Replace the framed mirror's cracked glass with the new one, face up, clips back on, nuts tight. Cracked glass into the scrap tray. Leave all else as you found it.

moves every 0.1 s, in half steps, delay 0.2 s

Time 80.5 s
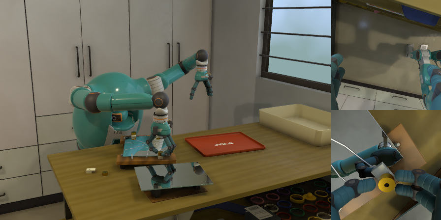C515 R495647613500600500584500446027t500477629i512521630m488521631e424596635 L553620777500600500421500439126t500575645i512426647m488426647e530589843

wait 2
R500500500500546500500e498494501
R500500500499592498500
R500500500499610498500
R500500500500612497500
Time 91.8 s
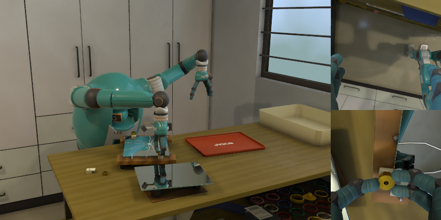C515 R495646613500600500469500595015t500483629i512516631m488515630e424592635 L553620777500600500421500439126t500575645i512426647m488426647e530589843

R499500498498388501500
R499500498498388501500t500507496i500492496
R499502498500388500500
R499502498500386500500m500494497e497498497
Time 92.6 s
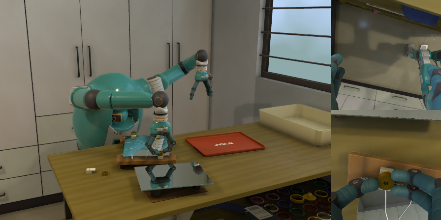C515 R495646613500600500408500460015t500482629i512515631m488514630e424593635 L553620778500600500421500439126t500575645i512426647m488426647e530589843

R500500497500388500500
R500500497501388502500
R502500499501388502500
R502500499501388502500
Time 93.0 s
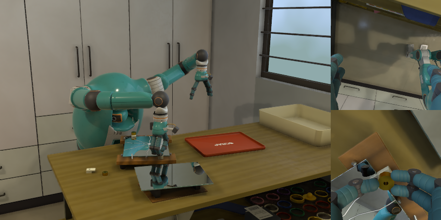C515 R495646613500600500467500406015t500482629i512515631m488514630e424594635 L553620777500600500421500439126t500575645i512426647m488426647e530589843

R500500500500390500500
R500500500500386500500
R500500500501394502500t500506498i500494497m500496498
R500500500501434502500t500502499i500498499m500498499
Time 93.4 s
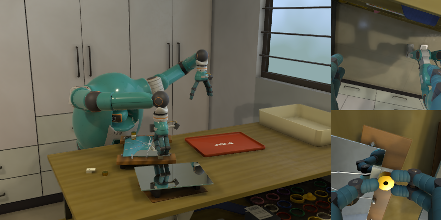C515 R495646612500600500547500412015t500482629i512515631m488514630e424595635 L553620777500600500421500439126t500575645i512426647m488426647e530589843

Rt500499500i500501500m500501500
Rt500498500i500502500m500502500
Rt500497500i500503500m500504500
Rt500495500i500504500m500505500
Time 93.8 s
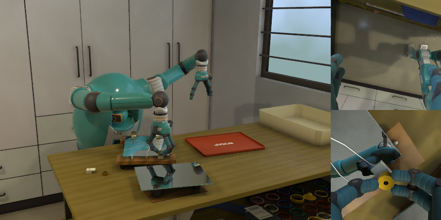C515 R495646612500600500584500445017t500481629i512516631m488514630e424596635 L553620777500600500421500439126t500575645i512426647m488426647e530589843

Rt500495500i500506500m500506500
Rt500498500
hold
Rm500502500
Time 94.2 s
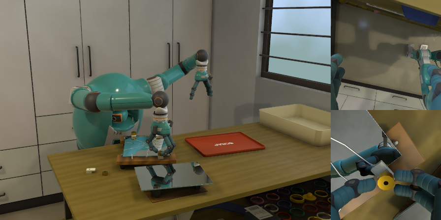C515 R495646612500600500584500445026t500477629i512520631m488519630e424596635 L553620777500600500421500439126t500575645i512426647m488426647e530589843

hold
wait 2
R500500500500546500500
R500500500500592500500
R500500500499608498500
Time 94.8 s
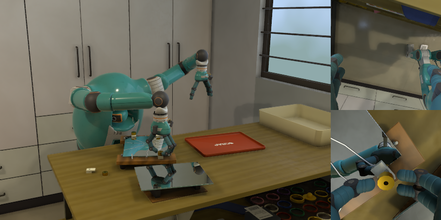C515 R495646612500600500584500445029t500476629i512523631m488523630e424596635 L553620777500600500421500439126t500575645i512426647m488426647e530589843

R500502500499612498500e500492500
R500500500500612497500
R500500500500612497500
R500500500500612500500
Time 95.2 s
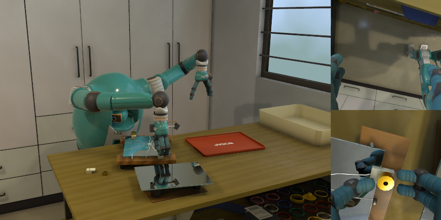C515 R495646612500600500525500403029t500476629i512523631m488523630e424595635 L553620777500600500421500439126t500575645i512426647m488426647e530589843

R502500499500612500500
R503500500499612498500
R500500500500612497500
R500500500500612497500
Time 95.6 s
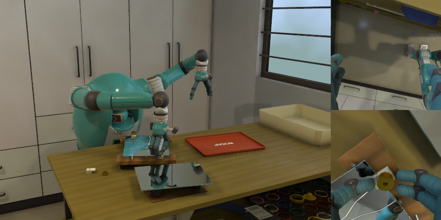C515 R495646612500600500446500416029t500476629i512523631m488523630e424594635 L553620777500600500421500439126t500575645i512426647m488426647e530589843

R500500500499612498500e496490501
R500500500500612500500
R500500500502612499500
R500502500502614499500
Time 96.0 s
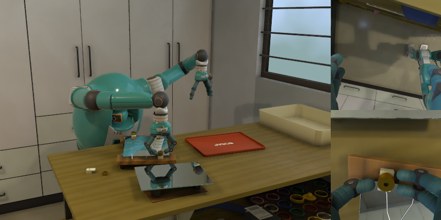C515 R495646612500600500401500484029t500476629i512523631m488523630e424594635 L553620777500600500421500439126t500575645i512426647m488426647e530589843

R500500500499612498500
R500500500499612498500
R500500500499610498500
R500500500502612499500
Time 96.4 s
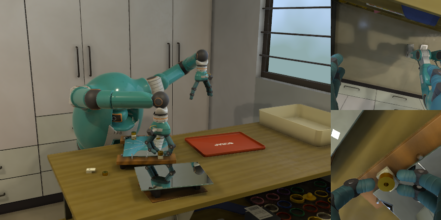C515 R495646613500600500422500562029t500476629i512523631m488523630e424593635 L553620777500600500421500439126t500575645i512426647m488426647e530589843

R500500500502612499500
R500500500500612500500e500488503 Le498500501
R500500500499614498500
R500500500499612498500
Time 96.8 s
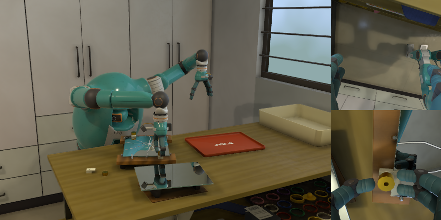C515 R495646612500600500492500600029t500476629i512523631m488523630e424592635 L553620777500600500421500439126t500575645i512426647m488426647e530589843

R500500500500610497500t500505500i500495499m500496500
R500500500500610497500m500495500
R500500500502604499500t500505500i500495499
R500500500500568500500t500498500i500495500m500495500
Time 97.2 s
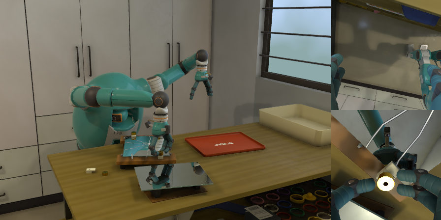C515 R495646613500600500569500573028t500477629i512522631m488522630e424590636 L553620777500600500421500439126t500575645i512426647m488426647e530589843

R501502502500524500500i500495500m500495500
Rt500499500i500501500m500501500
Rt500506498i500497499m500497499
Rt500513494i500492496m500492496
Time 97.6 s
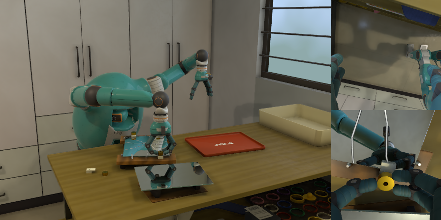C515 R495646613500600500595500531020t500479629i512516630m488516630e424590636 L553620777500600500421500439126t500575645i512426647m488426647e530589843

Rt500502500i500499500m500499500
R500498500500492500500t500506497i500495498m500496498
R500498500500454500500t500511494i500491496m500492496
R501500502498412501500t500513493i500490495m500491495
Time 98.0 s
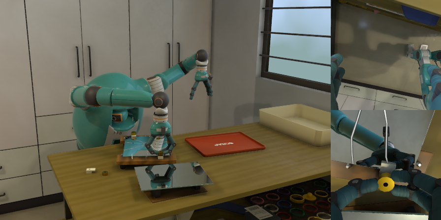C515 R495647613500600500595500531016t500482629i512515630m488515630e424590636 L553620777500600500421500439126t500575645i512426647m488426647e530589843

R500500500500392503500t500513493i500489494m500490495
R500500500500390503500t500512494i500489495m500490496
R500500500500388503500i500490495m500491496
R500500500500388503500t500511494
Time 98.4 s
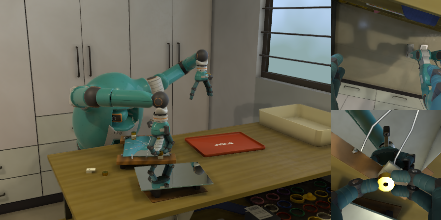C515 R495646613500600500566500575015t500482629i512515630m488514630e424591636 L553620777500600500421500439126t500575645i512426647m488426647e530589843

R500500500500388503500t500510495i500491496
R500500500498388501500m500492497
R500500500498388501500t500509495m500493497
R500500500498388501500i500492496
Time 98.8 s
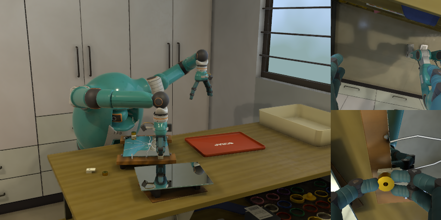C515 R495646613500600500489500599015t500482629i512515630m488514630e424592635 L553620777500600500421500439126t500575645i512426647m488426647e530589843

R500500500498388501500t500509496
R500500500500388500500t500508496e500498497
R500500500501388502500
R502500499498388501500m500494497
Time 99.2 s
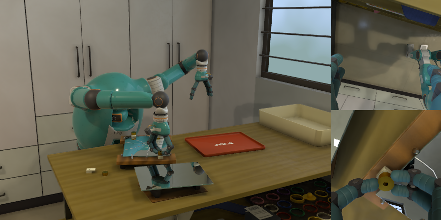C515 R495646613500600500419500559015t500482629i512515631m488514630e424593635 L553620777500600500421500439126t500575645i512426647m488426647e530589843

R502500499498386501500
R502500499500388500500
R500500500501388502500
R500500500500388500500
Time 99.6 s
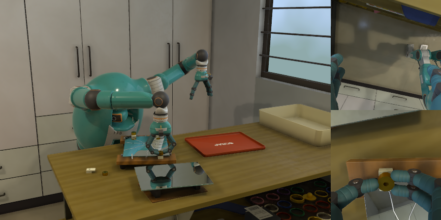C515 R495646613500600500402500481015t500482629i512515631m488515630e424594635 L553620777500600500421500439126t500575645i512426647m488426647e530589843

R503500500500388500500
R503500500500388500500
R501500502501388502500
R500500500501388502500
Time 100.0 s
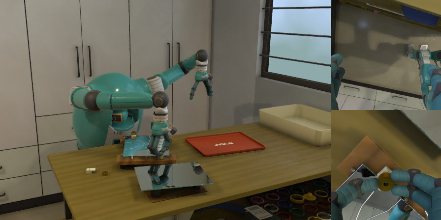C515 R495646613500600500448500415015t500482629i512515631m488515630e424595635 L553620777500600500421500439126t500575645i512426647m488426647e530589843

R501500502500388503500
R501500502498388501500
R501500502500386500500
R501500502501394502500
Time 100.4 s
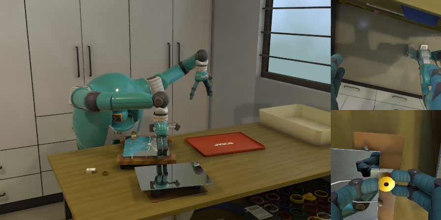C515 R495646613500600500528500404015t500482629i512515631m488515630e424595635 L553620777500600500421500439126t500575645i512426647m488426647e530589843

R501496502501434502500
R501492502
R501488502500496500500
R501486502
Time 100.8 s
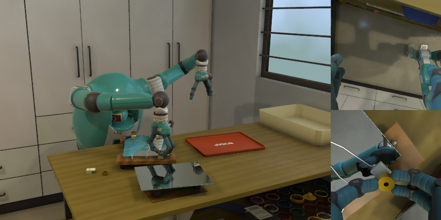C515 R495646613500600500583500444015t500482629i512515631m488515630e424596635 L553620777500600500421500439126t500575645i512426647m488426647e530589843

R501488502
hold
hold
R499500498
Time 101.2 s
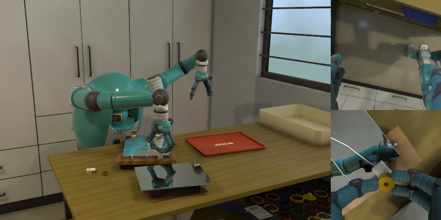C515 R496643613500600500584500446015t500482629i512515631m488515630e425595635 L553620777500600500421500439126t500575645i512426647m488426647e530589843

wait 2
R489488491500506500500
R475476480500514500500
R456480467500526500500
R442492457500534500500
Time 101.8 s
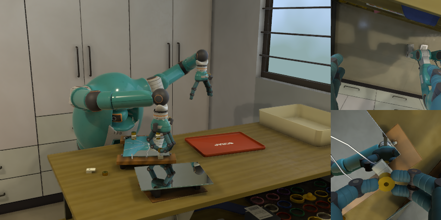C515 R495643612500600500583500444015t500482629i512515631m488515630e424594635 L553620777500600500421500439126t500575645i512426647m488426647e530589843

R438500453500536500500
R437500451500536500500e453492488
R437500451500536500500
R437500451500538500500
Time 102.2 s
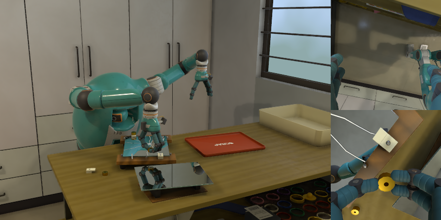C515 R484640603500600500568500427015t500482629i512515631m488515630e415593632 L553620777500600500421500439126t500575645i512426647m488426647e530589843

R435502453500538500500
R437500451500536500500
R437498451500536500500
R437498451500536500500
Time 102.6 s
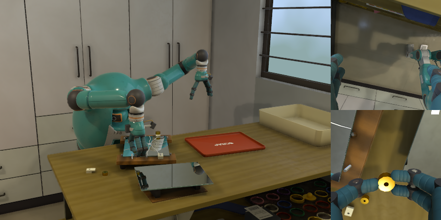C515 R470640593500600500545500411015t500482629i512515631m488515630e406592630 L553620777500600500421500439126t500575645i512426647m488426647e530589843

R438502453498536501500
R441508456498536501500
R456528467500532500500
R472552479499528498500
